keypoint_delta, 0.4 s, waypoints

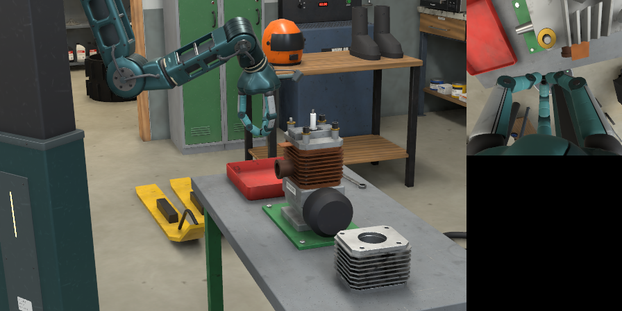R 56 437 1603, 6 100 2, -49 4 -87, 8, tips 0 -14 151, 10 6 152, -10 6 152. Base. Camera 664, -1 30 95, 100 3 0

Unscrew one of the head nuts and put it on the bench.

R439643508497500489499499507t500508496i485492491m514492491 B500500500
